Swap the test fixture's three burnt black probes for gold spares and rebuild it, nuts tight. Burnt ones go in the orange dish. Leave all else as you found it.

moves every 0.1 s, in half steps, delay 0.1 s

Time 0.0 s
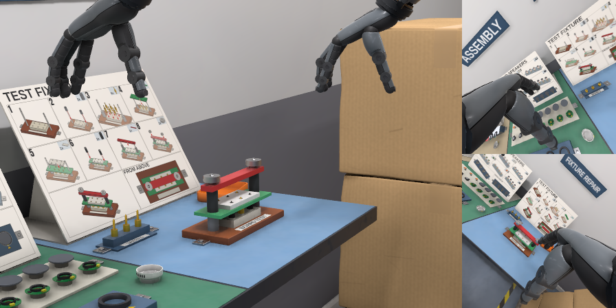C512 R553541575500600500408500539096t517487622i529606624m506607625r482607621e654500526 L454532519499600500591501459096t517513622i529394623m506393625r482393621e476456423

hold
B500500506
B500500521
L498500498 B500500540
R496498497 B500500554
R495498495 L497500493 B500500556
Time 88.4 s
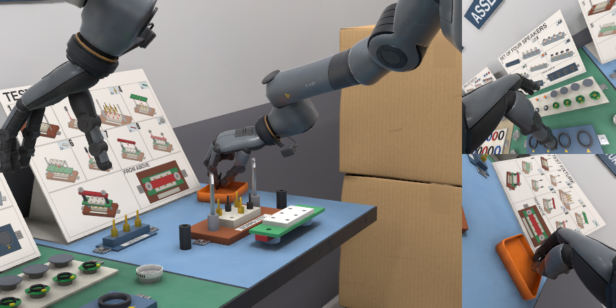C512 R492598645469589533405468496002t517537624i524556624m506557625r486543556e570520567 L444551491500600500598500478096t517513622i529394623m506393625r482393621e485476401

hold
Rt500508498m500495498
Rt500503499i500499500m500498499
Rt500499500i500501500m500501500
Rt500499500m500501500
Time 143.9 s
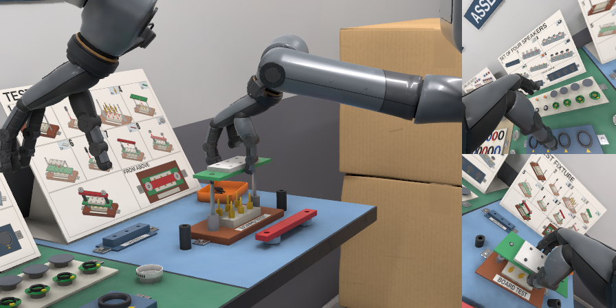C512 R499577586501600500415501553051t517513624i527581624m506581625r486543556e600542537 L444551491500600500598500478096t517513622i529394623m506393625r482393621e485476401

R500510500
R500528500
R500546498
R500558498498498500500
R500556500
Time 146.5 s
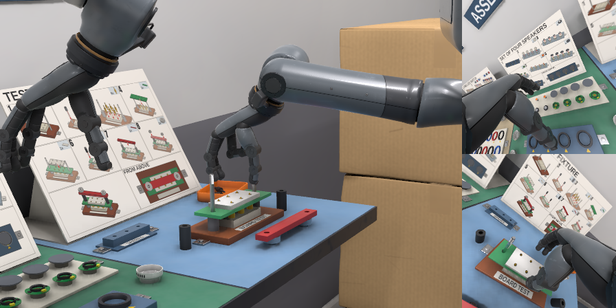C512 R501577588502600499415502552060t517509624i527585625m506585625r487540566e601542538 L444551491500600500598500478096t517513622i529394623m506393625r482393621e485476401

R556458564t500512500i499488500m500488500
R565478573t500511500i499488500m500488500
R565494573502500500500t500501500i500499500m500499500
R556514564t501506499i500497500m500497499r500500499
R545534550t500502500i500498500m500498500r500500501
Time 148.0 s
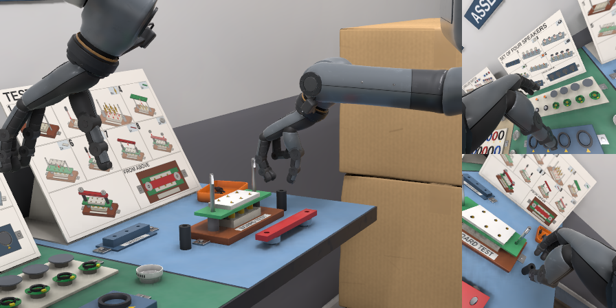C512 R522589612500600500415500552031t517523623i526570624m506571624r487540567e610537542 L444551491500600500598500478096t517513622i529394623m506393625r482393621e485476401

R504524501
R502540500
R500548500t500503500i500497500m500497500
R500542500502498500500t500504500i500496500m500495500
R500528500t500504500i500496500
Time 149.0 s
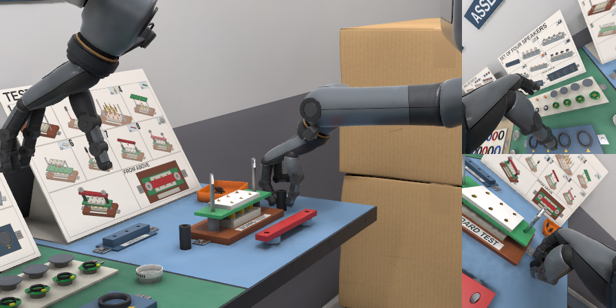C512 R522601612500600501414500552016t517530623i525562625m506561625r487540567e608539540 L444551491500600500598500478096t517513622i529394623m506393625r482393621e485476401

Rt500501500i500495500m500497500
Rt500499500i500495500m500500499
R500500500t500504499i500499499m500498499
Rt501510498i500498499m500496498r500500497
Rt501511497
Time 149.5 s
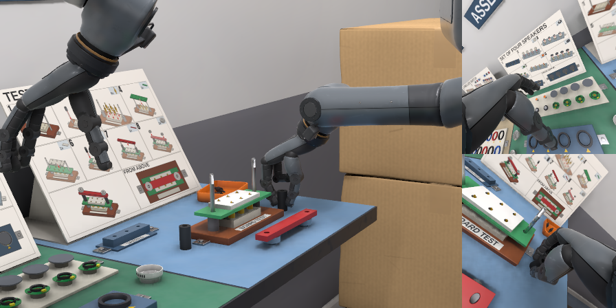C512 R522601612500600501414500552013t517530623i525559624m506559624r487540566e607539540 L444551491500600500598500478096t517513622i529394623m506393625r482393621e485476401

R500496500t501509498i500497499r500500497
R500482500m500495498r500500497
R500464500r500500497
R498438498
R497414495r500500497
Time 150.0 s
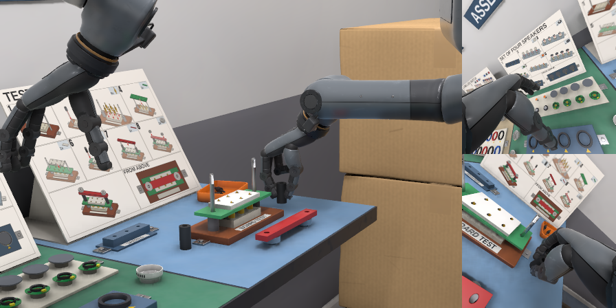C512 R522593611500600501414500552012t517531623i525560625m506559624r487540561e610538541 L444551491500600500598500478096t517513622i529394623m506393625r482393621e485476401

R491400494
R484400489t501510497i500495498r500501497
R475416482498502500500t501511497m500494497
R464440474t501512496m500493497r500501498
R453470466r500501499
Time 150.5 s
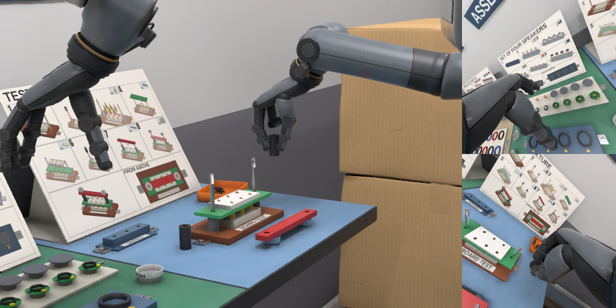C512 R517570607500600500415500552011t517531623i525559624m506559624r487541558e610535545 L444551491500600500598500478096t517513622i529394623m506393625r482393621e485476401

R449492463r500501499
R464504474t501511497r500501499
R480508485
R493506493
hold
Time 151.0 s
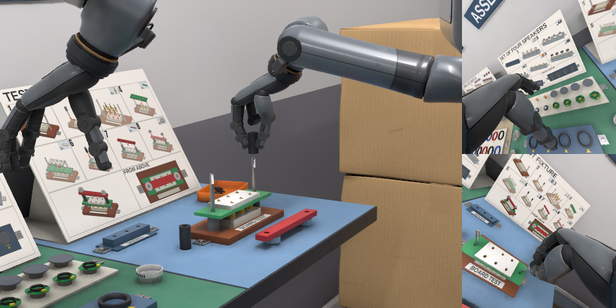C512 R508570601500600500415500552011t517532623i525559624m506559624r486543556e605537545 L444551491500600500598500478096t517513622i529394623m506393625r482393621e485476401

R500500500
hold
hold
R500504500502500500500
R502508500504500501500
R502508498
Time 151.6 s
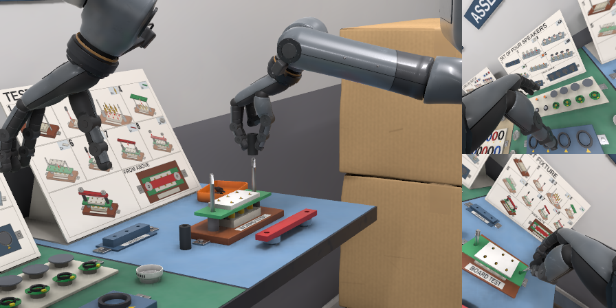C512 R508571601500600501415499552011t517531623i525559624m506559624r486543556e605538544 L444551491500600500598500478096t517513622i529394623m506393625r482393621e485476401

R500506498
R500506500
R500506500
R500508500
R500510500
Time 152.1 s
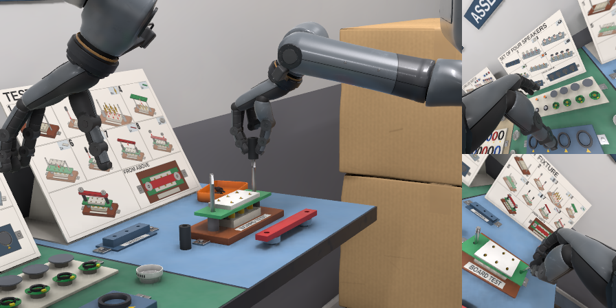C512 R508573601500600502415499552011t517531623i525559624m506559624r486543556e605538544 L444551491500600500598500478096t517513622i529394623m506393625r482393621e485476401

R500508500
hold
hold
R500514500
R502532500
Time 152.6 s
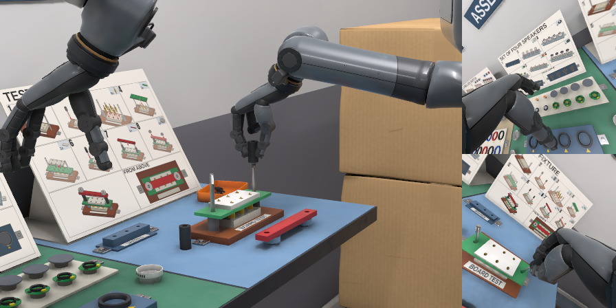C512 R508575601500600502415499552011t517531623i525559624m506559624r486543556e605538543 L444551491500600500598500478096t517513622i529394623m506393625r482393621e485476401

R502548500
R500554500
R498550498
R500538498
R500522500
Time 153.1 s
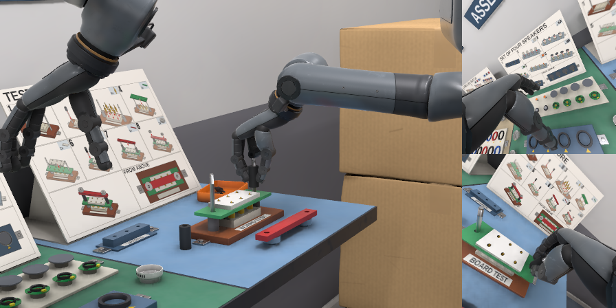C512 R509588601500600502415499552011t517531623i525559624m506559624r486543556e604540540 L444551491500600500598500478096t517513622i529394623m506393625r482393621e485476401

R500506500502500500500
hold
hold
Rt500509498i500496499m500495498
R500500500t500503499i500499499m500498499
Rt500499500i500501500m500501500
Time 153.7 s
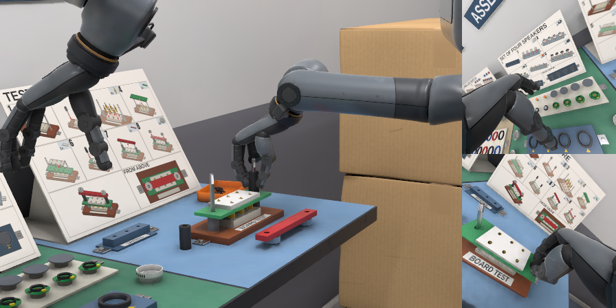C512 R509588601500600502415499552011t517531623i525559624m506559624r486543556e604540540 L444551491500600500598500478096t517513622i529394623m506393625r482393621e485476401

Rt500499500i500502500m500501500
Rt500498500i500502500m500502500
Rt500498500i500503500m500502500
Rt500497500i500503500m500503500
Rt500498500i500503500m500505500r500499502
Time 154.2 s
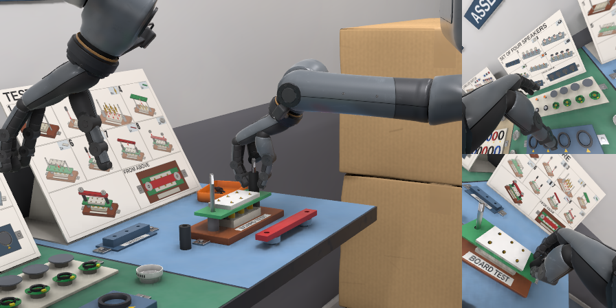C512 R508588601500600502415499552017t517528623i525562624m506562624r486543556e604540540 L444551491500600500598500478096t517513622i529394623m506393625r482393621e485476401

Rt500499500i500503500m500504500r500499505
Rr500497507
R500498500r500498506
R500486500r500499505
R500472500r500500504
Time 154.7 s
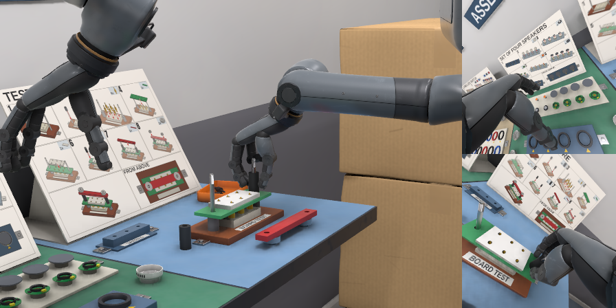C512 R508588601500600502415499552022t517527623i525566624m506566625r487540563e604540540 L444551491500600500598500478096t517513622i529394623m506393625r482393621e485476401

R500454498
R502440498
R502444500
R500458498
R490476486
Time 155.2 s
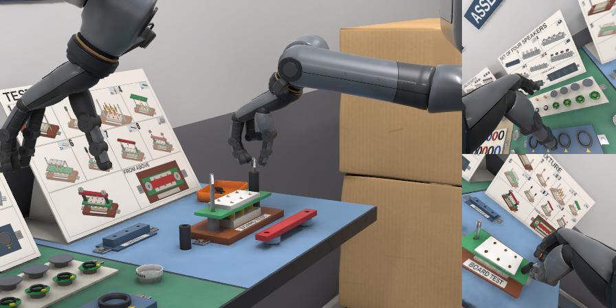C512 R509575601500600503415498552023t517527623i525566624m506566625r487540567e605538543 L444551491500600500598500478096t517513622i529394623m506393625r482393621e485476401

R479490470498500500500t500497500i500504500m500504500
R462498447t500496500i500505500
R449498427
R443498416
R440498409498500500500
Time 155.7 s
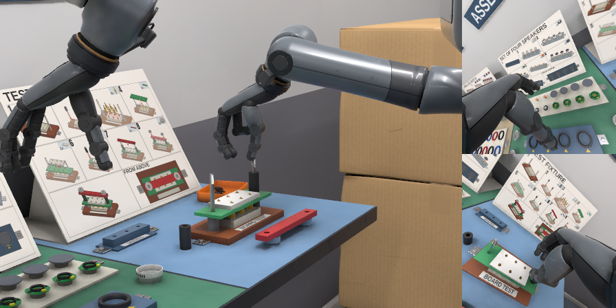C512 R500573588500600502415499552030t517523623i526570624m506570625r487540567e600542539 L444551491500600500598500478096t517513622i529394623m506393625r482393621e485476401

R438500409
R439502411
R443512416
R448528423498498502500
R461550443
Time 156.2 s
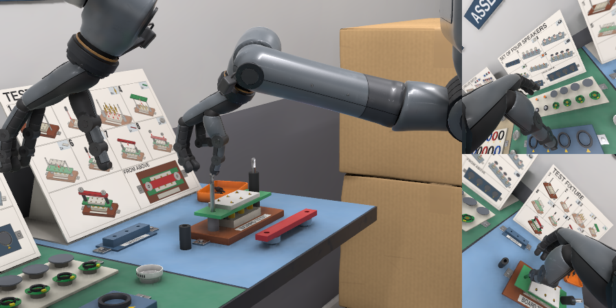C512 R483575564500600501415500552031t517523623i526571624m506570625r487540567e588546531 L444551491500600500598500478096t517513622i529394623m506393625r482393621e485476401

R476568464
R489562482
R497544493
R500522498500500500500
R500506500
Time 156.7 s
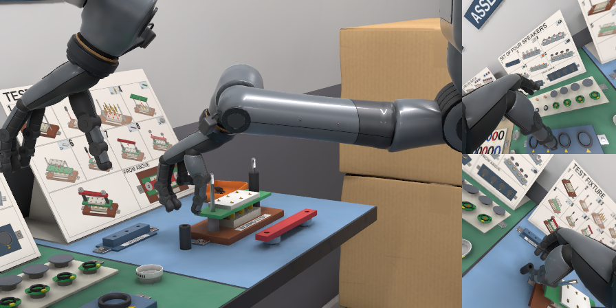C512 R478589556500600500415500552031t517523623i526571624m506570625r487540567e587547527 L444551491500600500598500478096t517513622i529394623m506393625r482393621e485476401

R500500500
hold
R502502500
R500510502
R500522502
R498538500
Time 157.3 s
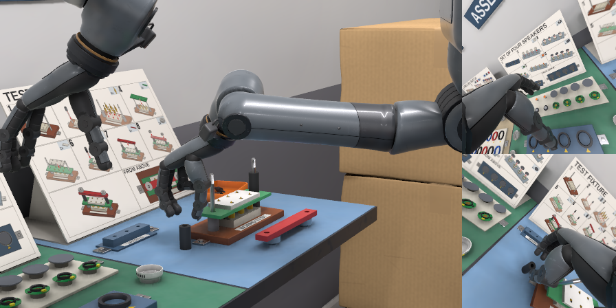C512 R478591557500600500415500552031t517523623i526571624m506570625r487540567e587547527 L444551491500600500598500478096t517513622i529394623m506393625r482393621e485476401

R500550500t500502500i500499500m500497500
R500542500t500505500i500497500m500495500
R500528500m500495500
R500514500t500504500i500497500m500495500
Rt500503500i500497500m500495500
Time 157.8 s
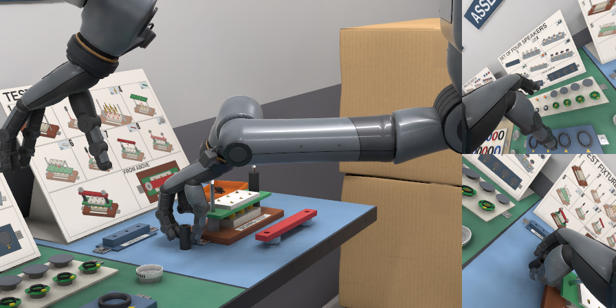C512 R478601557500600500415500552023t517527623i525568624m506566625r487540567e586548526 L444551491500600500598500478096t517513622i529394623m506393625r482393621e485476401

Rt500503500m500495500
Ri500497501m500495500
Rt500503500i500497500m500495500
Rt500499500i500496500m500499500
Ri500495500
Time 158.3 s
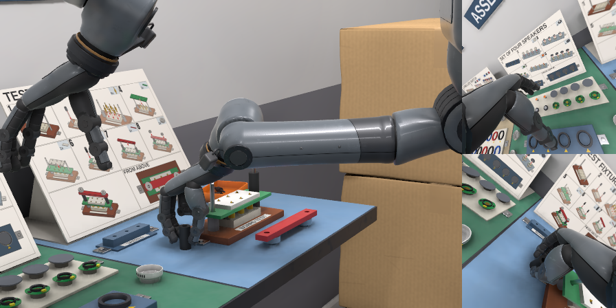C512 R478601557500600500415500552015t517530624i525564625m506560625r487540567e587548526 L444551491500600500598500478096t517513622i529394623m506393625r482393621e485476401

hold
Ri500496500
Ri499495500
Rt500503499i500499499m500498499
Rt501507499i500498499m500497499r500501498
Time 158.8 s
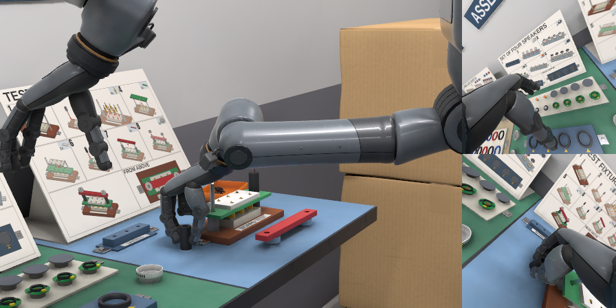C512 R478601557500600500415500552015t517528623i525559625m506560625r487540567e587548526 L444551491500600500598500478096t517513622i529394623m506393625r482393621e485476401

Rr500500497
Ri500497499m500497499
Rt500506499i500496499r500500497
Rt500507498i500495498m500496498r500500497
Rt501508498r500500497
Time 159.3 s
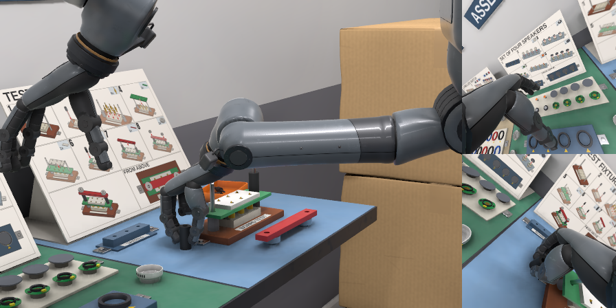C512 R478601557500600500415500552012t517530623i525559624m506558624r487540563e587548526 L444551491500600500598500478096t517513622i529394623m506393625r482393621e485476401

R500498500t501509498i500494499m500495499r500500497
R500484500m500496499r500500497
R500466500
R502438502m500496498r500501498
R503416505
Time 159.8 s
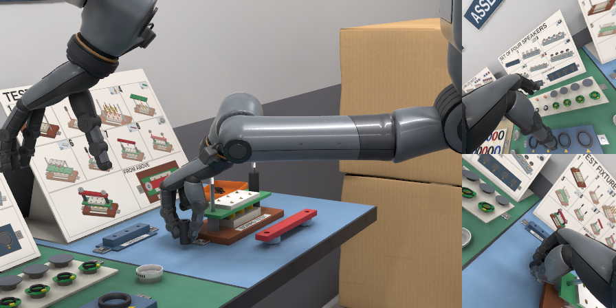C512 R478596557500600500415500552011t516531623i525559625m506558625r487540559e587547527 L444551491500600500598500478096t517513622i529394623m506393625r482393621e485476401

R507402507
R512400514t502511497i500494498m500495498r500501499
R520414526t502512496
R528436537t502513496i499493497m500494497r500501499
R537466547r500501499e522490528
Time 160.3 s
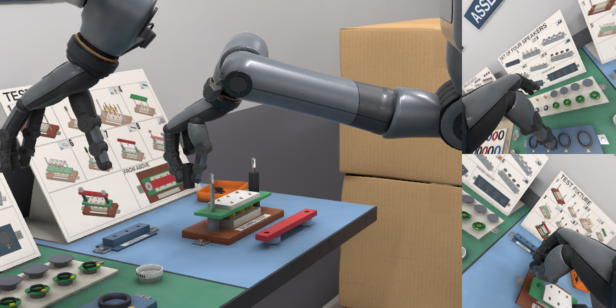C512 R482571561499600500415499552010t517531623i525559625m506557624r487542557e588546531 L444551491500600500598500478096t517513622i529394623m506393625r482393621e485476401

R538490551t501510498i500494498m500495498
R530504539t501508498i500495498m500496498
R519508521t501509498
R509506508t501509498
Rm500497499
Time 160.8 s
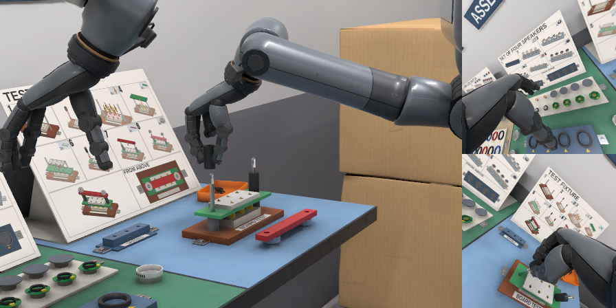C512 R489570571500600500415500552011t517531623i525559624m506557624r486543556e593545535 L444551491500600500598500478096t517513622i529394623m506393625r482393621e485476401

hold
hold
R500500502
R500504500
R500510498
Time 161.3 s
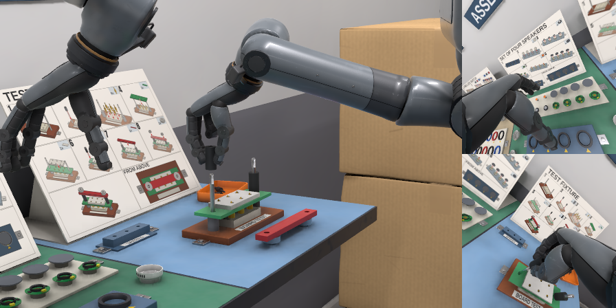C512 R489570571500600500415500552011t517531624i525559624m506558624r486543556e593545535 L444551491500600500598500478096t517513622i529394623m506393625r482393621e485476401

R500510498
R502506500
R502506500
R500506500
R500506500
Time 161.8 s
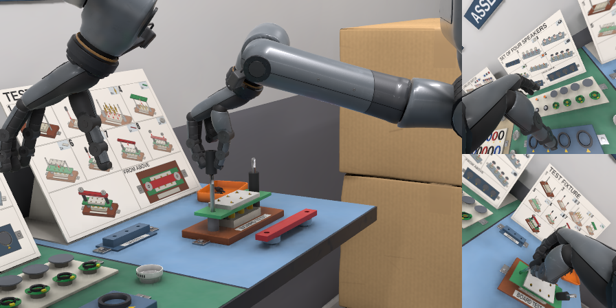C512 R490572571500600500415500552011t517531624i525559624m506558624r486543556e594545534 L444551491500600500598500478096t517513622i529394623m506393625r482393621e485476401

R500508500
R500510498
hold
hold
hold
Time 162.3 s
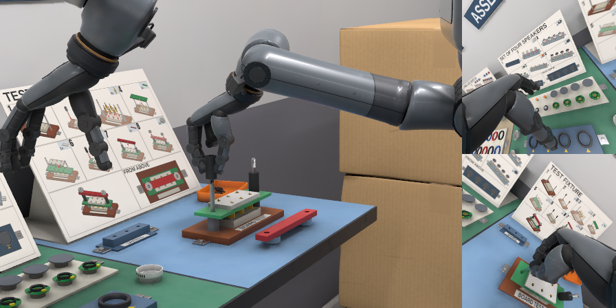C512 R489574571500600500415500552011t517531624i525559624m506558624r486543556e594545534 L444551491500600500598500478096t517513622i529394623m506393625r482393621e485476401

R500516500
R500534500
R500550500
R500556500
R500550500500500500500
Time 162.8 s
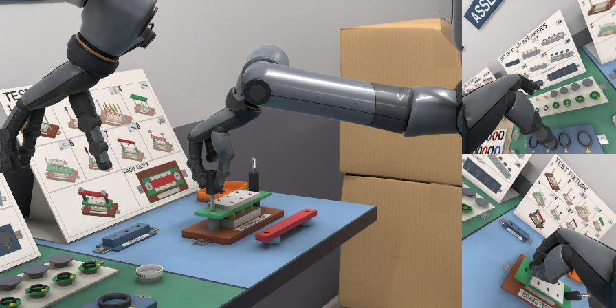C512 R489584571500600500415500552011t517531624i525559624m506558624r486543556e595545532 L444551491500600500598500478096t517513622i529394623m506393625r482393621e485476401

R500540500
R500522500
hold
Rt502510497m500496498
Rt502511497m500495498
Rt501507498i500497499m500497498
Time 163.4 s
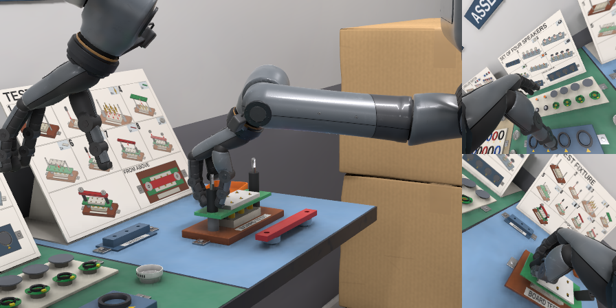C512 R489589571500600500415500552011t517531623i525559624m506557624r486543556e595546531 L444551491500600500598500478096t517513622i529394623m506393625r482393621e485476401

Rt500502500i500499500m500499500
Rt500499500i500501500m500501500
R500502500t500498500i500501500m500502500
Rt500498500i500502500m500502500
Rt500498500i500503500m500503500
Rt500496500i501506500m500507500r500499502
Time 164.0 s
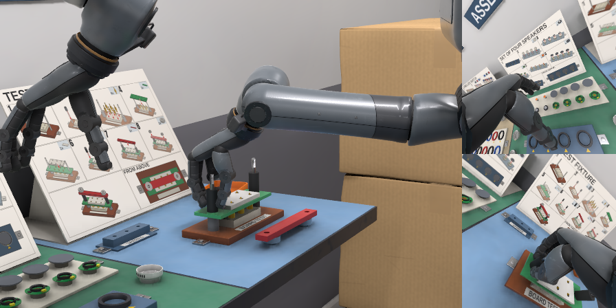C512 R489589571500600500415500552016t517528624i525561625m506560624r486543556e595546531 L444551491500600500598500478096t517513622i529394623m506393625r482393621e485476401

Rt500497500m500507500r500499505
Rt500499500r500497506
Rt500501500r500498506
R500496500r500499505
R500480500r500500504
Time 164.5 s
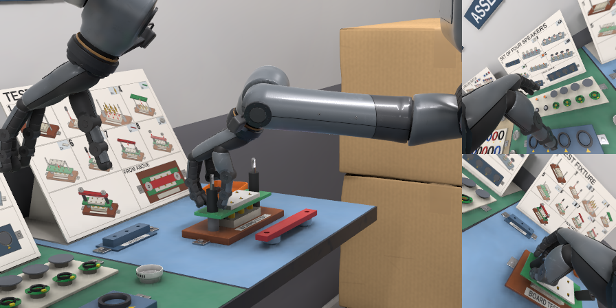C512 R489589571500600500415500552024t517526624i525566625m506567624r487540564e595546531 L444551491500600500598500478096t517513622i529394623m506393625r482393621e485476401

R500460500
R500434500
R502418498
R514432500
R528462501t500497500i500503500m500503500
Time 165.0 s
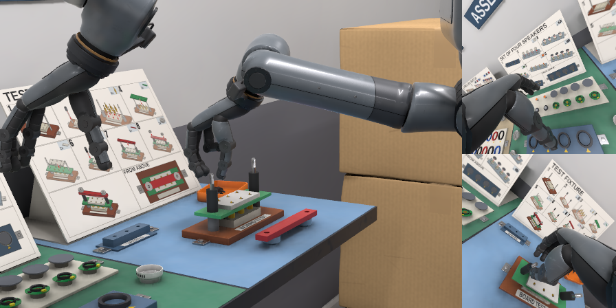C512 R491573571500600500415500552023t517527624i525567625m506567624r487540566e595545533 L444551491500600500598500478096t517513622i529394623m506393625r482393621e485476401

R553484500t500494500i501507500m500506500
R575496502
R591504503i500504500
R595510503
R585530502
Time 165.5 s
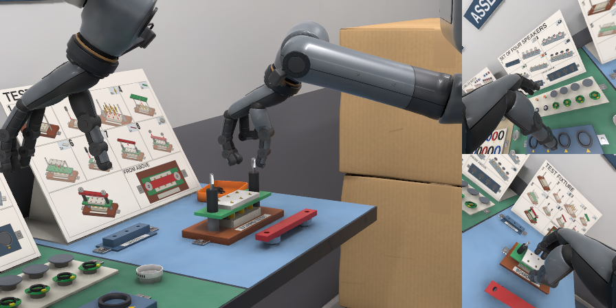C512 R511572572500600500415500552035t517521624i526573625m506573624r487540566e613541528 L444551491500600500598500478096t517513622i529394623m506393625r482393621e485476401

R571552501
R549566500
R528570501
R512558500500500498500
R504540501
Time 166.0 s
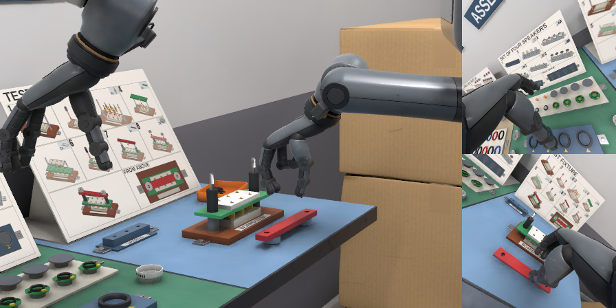C512 R523588572500600500415500552035t517521624i526573625m506573624r487540566e623538520 L444551491500600500598500478096t517513622i529394623m506393625r482393621e485476401

R500518500
hold
hold
hold
R500520498500502500500
R500540498500506502500t500504500i500498500m500498500
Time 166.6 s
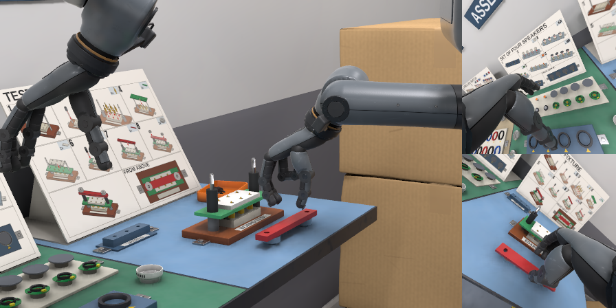C512 R523590572500600500415500552035t517521624i526573625m506573624r487540566e622539519 L444551491500600500598500478096t517513622i529394623m506393625r482393621e485476401

R498546498t500506500i500495500m500495500
R498542498t500506500
R500526498t500505500i500495500m500495500
Rt500504500i500495500m500495500
Rt500504500i500495500m500495500
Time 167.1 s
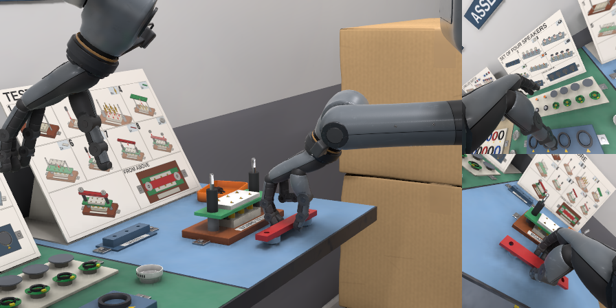C512 R523600571500600500416500554023t517527624i525568625m506567624r487540566e621540516 L444551491500600500598500478096t517513622i529394623m506393625r482393621e485476401

R500500500t500499500i500495500m500500501
Rt501504499i500499499m500499499
Rt501510497i500497499m500496498r500500498
Rt502517495i500495498m500493497r500500497
Ri499493498
Rm500493498r500500497
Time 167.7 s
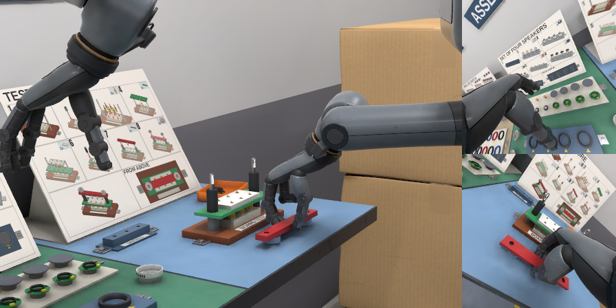C512 R523600571500600500416500554019t517530623i525566624m506565624r487540564e620540516 L444551491500600500598500478096t517513622i529394623m506393625r482393621e485476401

Rt501514496i499492498r500500497
hold
R500492500m500493497r500500497
R500478500
R500456502
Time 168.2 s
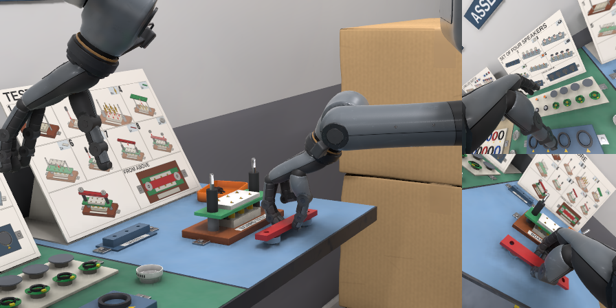C512 R523599571500600500416500554019t517530623i525565624m506565624r487540560e621540517 L444551491500600500598500478096t517513622i529394623m506393625r482393621e485476401

R495428503r500501498
R487410506
R475404514
R457414525r500501499
R439440539500498500500
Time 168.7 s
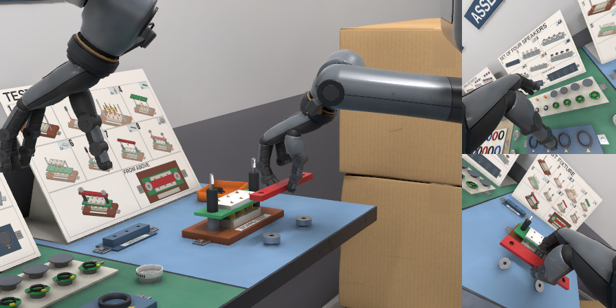C512 R519578574499600500416500554019t517529623i525565624m506565624r487541558e618540525 L444551491500600500598500478096t517513622i529394623m506393625r482393621e485476401

R426466547
R426486547500498500500r500501499
R437498538500498500500
R460504524
R480506511
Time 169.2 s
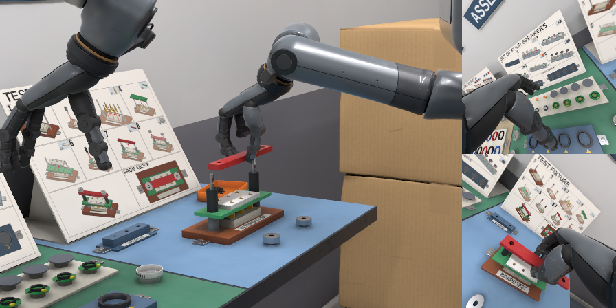C512 R500572585500600499415500553019t517530623i525565624m506565624r486543556e600542538 L443552491500600500598500478096t517513622i529394623m506393625r482393621e485476401

hold
R500500500
hold
hold
R500502500500498500500
R502506500500498502500
